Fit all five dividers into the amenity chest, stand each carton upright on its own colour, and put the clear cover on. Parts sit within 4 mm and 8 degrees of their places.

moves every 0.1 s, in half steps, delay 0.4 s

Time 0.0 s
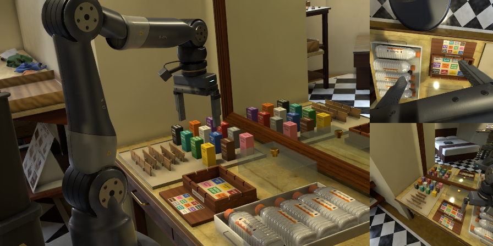C518 R491605560500600499427500568110e433524503

hold
B501502499
B503508497
B506516494
B509523491
B512531488
B514538486
B516544483
B519550480
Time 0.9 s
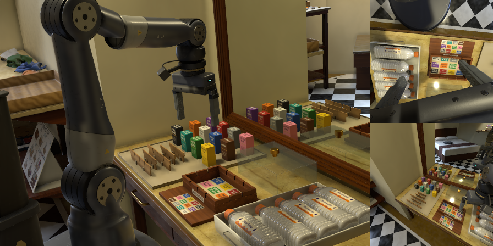C518 R490605563499600499428500569110e432524506

B522554479
B523558478
R500500500 B524561476
B525563475
B526566474
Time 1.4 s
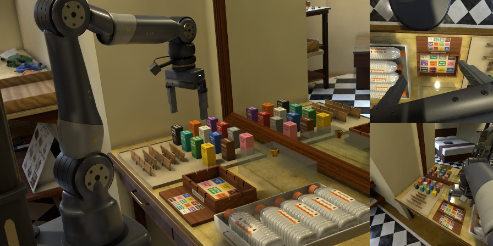C518 R484605581499600499432500574110e423524526

B526566474
B525566475
B525563476
B524562476
B523558477
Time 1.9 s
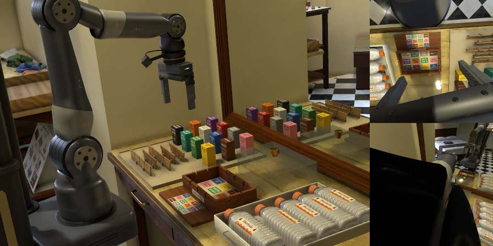C518 R477605609499600499440500580110e412524559

B521555478
B520550480
B517543483
B514537486
B512531488
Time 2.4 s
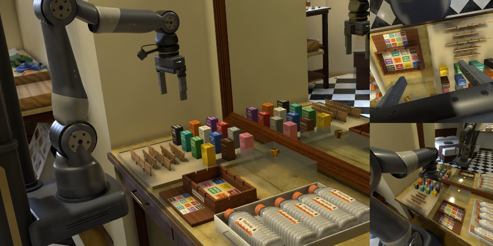C518 R472605636499600499447500585110e403524593

B509524491
B506516494
B503508497
hold
hold
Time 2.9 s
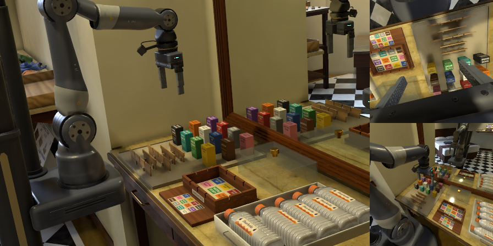C518 R471605653499600499452500588110e399524616

hold
hold
R490512503500506500460
R478526505500516500460
R460548510500536500460
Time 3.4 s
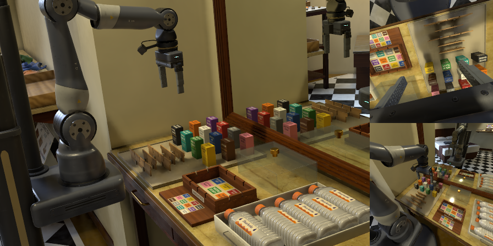C518 R471605656499600499453500588110e399524620

R446566513500554500460
R442574515500568500460
R444570514500572500460
R447566515502574499460
R450562513502574499460
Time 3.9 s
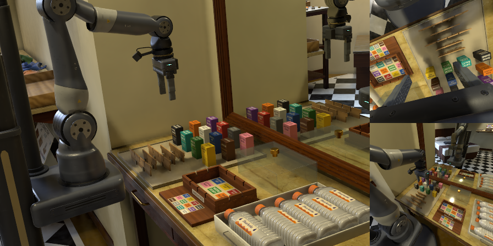C518 R465613658499600499471501596084e397524620

R448562512501576502467
R449562514501574502500
R449570514500576500500
R449576514502574499500
R454582511502566499500
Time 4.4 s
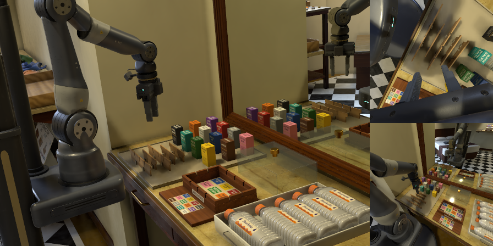C518 R450631662500600499537501593039e396524619

R460586510500558500500
R476570506501536502500
R492544502
R499520498
hold
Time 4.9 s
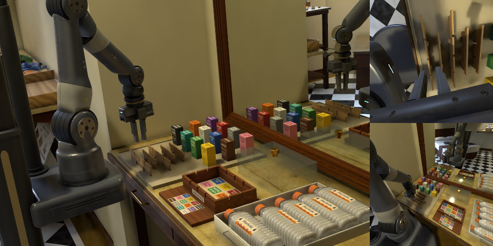C518 R437652666500600499586501551020e403525627

hold
hold
hold
R502512499
R503526501
R502544499
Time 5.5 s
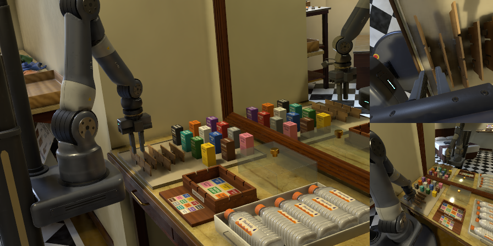C518 R435661666499600499591501541020e410527637

R500554500
R499546498
R499530498499500498480
R501516497
hold
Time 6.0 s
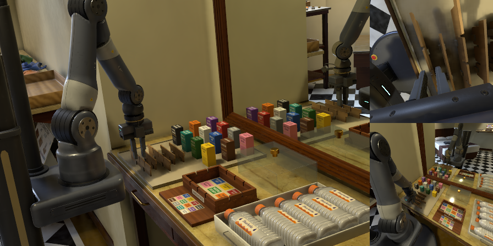C518 R435668667499600499591501541020e415529643

R500500500
R500500500
hold
R500498500
R499484498
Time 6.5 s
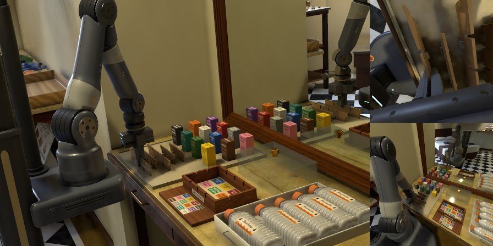C518 R435674667500600499591501541004e421534650

R503468494
R517448477
R536438458
R559448432
R575470412500500500500
R585484400
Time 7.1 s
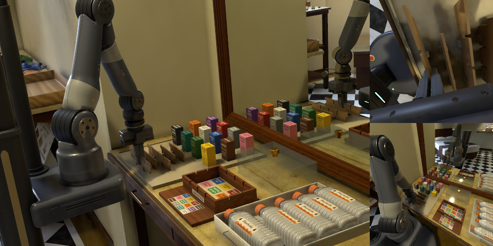C518 R435670666500600499591500541004e418531647

R586494399
R585500400
R585500400
R586500399
R586502399
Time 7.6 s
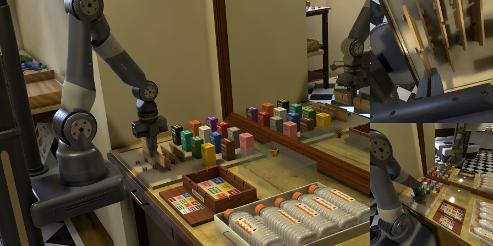C518 R451659648499600500591501541004e415527629

R586502402
R584502403
R580502404
R575504412
R554508437
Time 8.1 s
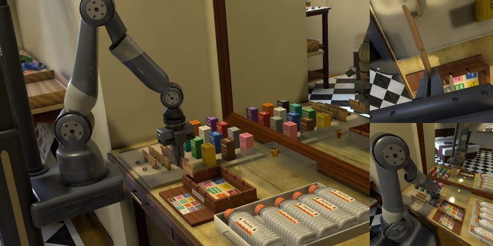C518 R473659621499600501591501541004e428530620

R535510460
R516506483
R506502494
hold
hold
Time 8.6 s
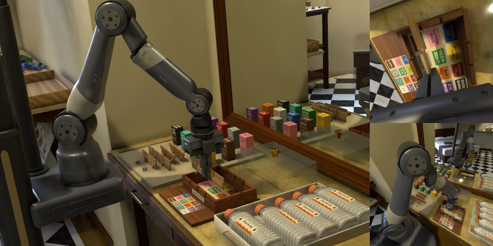C518 R493660597499600500591501541004e440536609

R496500502
R496502502
R496504502
R498508501
R500520500
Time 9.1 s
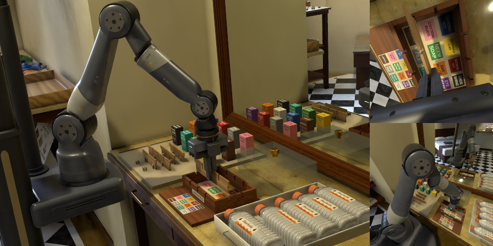C518 R495661595499600500591501541004e442538608

R500530500
R500522500
hold
R499500498
R500500496
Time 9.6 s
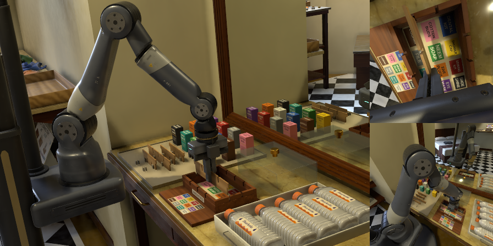C518 R494663595499600500591501541004e444539608

R498508496
R497514499
R498514501
R498508501
R500504500
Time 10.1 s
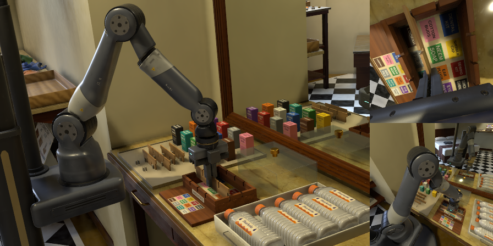C518 R494667595499600500591501541004e446540607

R501500502
R503500501
R503500501
R500504500
R500506500
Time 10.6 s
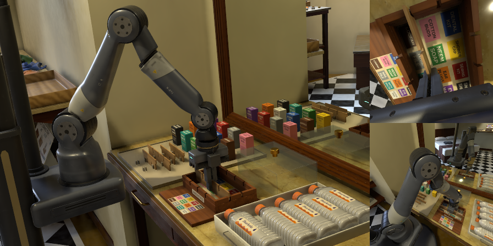C518 R494669595499600500591501541004e448541607

hold
hold
hold
R498506501
R497512499
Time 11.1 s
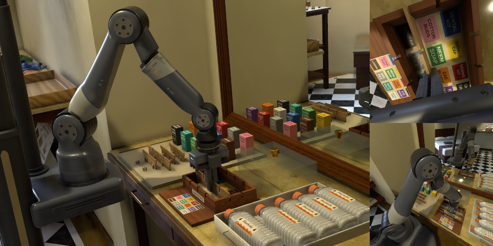C518 R495670595499600500591501541004e449542607

R497512499
R498506501500500500511
hold
R500498500
hold
R499496498
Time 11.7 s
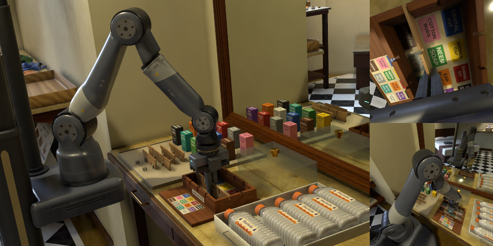C518 R494672595499600500591501541004e450543606

R498484501
R498468501
R497450504
R494442510
R479454536
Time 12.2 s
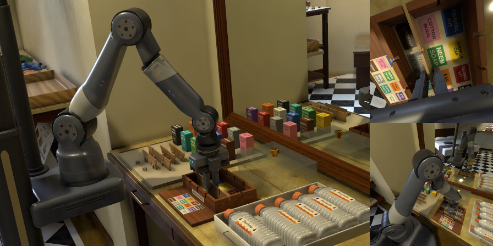C518 R495672595499600500591501541015e450543606

R462472564500500500506
R452488587
R443496601
R439500606
R439500606
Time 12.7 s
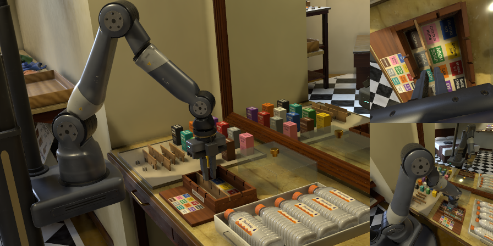C518 R492661599499600500591501541015e441536610

R439500606
R439500606
R440498607
R439500606
R440500607
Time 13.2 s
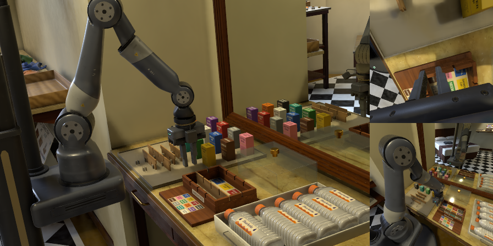C518 R478659625500600499591501541021e430531622

R441500605
R444500598
R450502588
R465506562
R481510533
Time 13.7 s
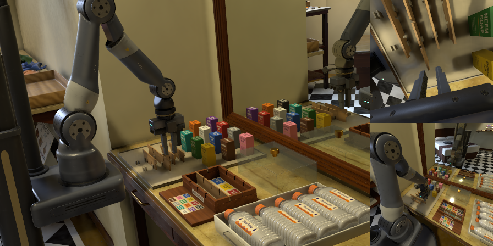C518 R462659654500600498591501541021e422529634

R493508513
hold
hold
hold
R500498500
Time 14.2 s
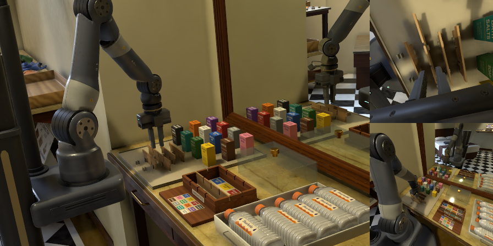C518 R451660673500600499591500541021e419530643

R500500500
R502510499
R502524499
R502544499
R499556498
R499546498
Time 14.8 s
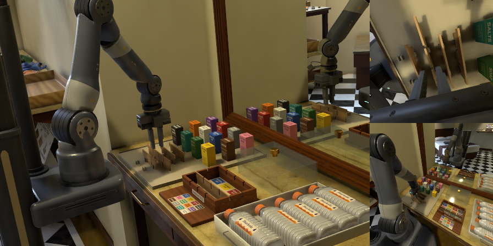C518 R451661674500600499591500541021e419531643

R500528500502502499479
R502514499
R501506497
hold
hold
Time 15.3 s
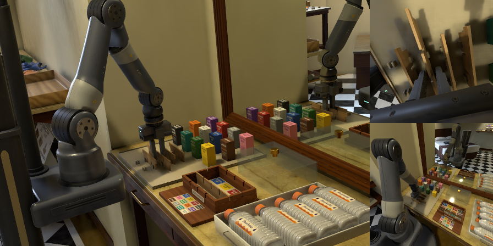C518 R451672674500600499591501541020e427536651

hold
R500498500
R500486500
R499470498
R503452494
R510440485
R528446460
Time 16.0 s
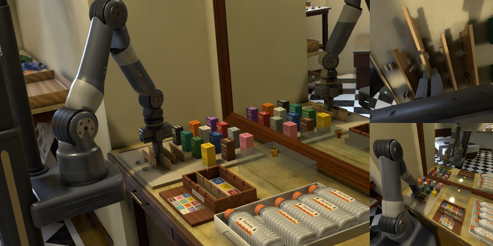C518 R452673674500600499591500541004e428537652

R548462433
R561482415
R567494405
R569500401
R570502403
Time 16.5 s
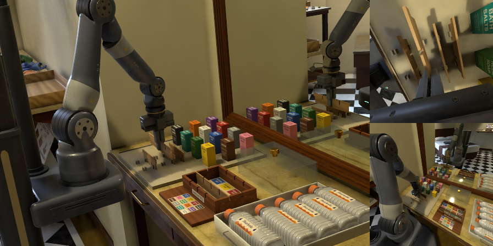C518 R456661668500600500591500541004e421531641

R571502400
R573500399
R569500401
R569502401
R569502401
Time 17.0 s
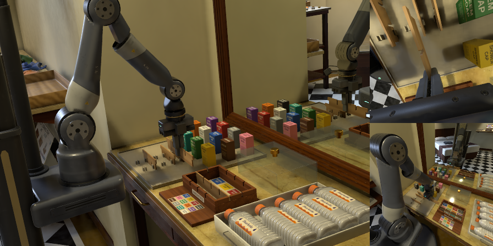C518 R474659643499600501591500540004e427530630

R569502401
R566504408
R560506418
R545506440
R526506463
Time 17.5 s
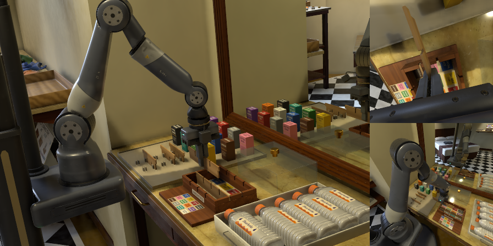C518 R492659616499600501591500540004e438534619

R511504483
hold
hold
hold
R498500501
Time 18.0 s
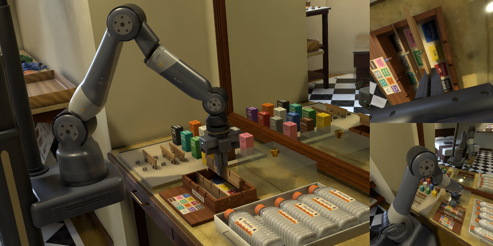C518 R504661599500600500591500541004e447540610

hold
R499500503
R499502503
R499504503
R498506501
R498520501
R497530499
R499522498
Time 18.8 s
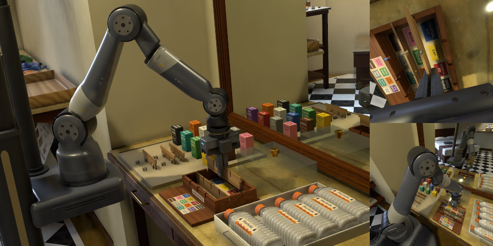C518 R504661600500600500591500541004e447541610

R500508500
R499502498
R501502497
R499506498
R497512499
